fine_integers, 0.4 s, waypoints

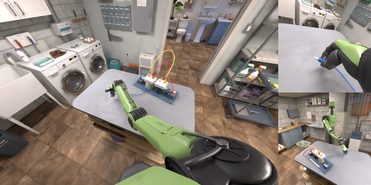R 714 -7 61, 1 18 -98, 100 8 2, 10, tips 15 35 124, 24 59 126, 6 60 125, -10 42 56. Base. Head -21 47. Camera 124 -29 678, 63 -24 -73, -36 -93 0
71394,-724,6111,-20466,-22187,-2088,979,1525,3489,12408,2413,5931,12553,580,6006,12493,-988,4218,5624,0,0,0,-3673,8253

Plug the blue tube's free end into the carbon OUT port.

73431,-2805,21769,-22689,-17113,-6592,0,1737,5407,11701,2235,4922,12122,546,5101,12078,-986,4221,5615,2,0,-3,-3677,8253
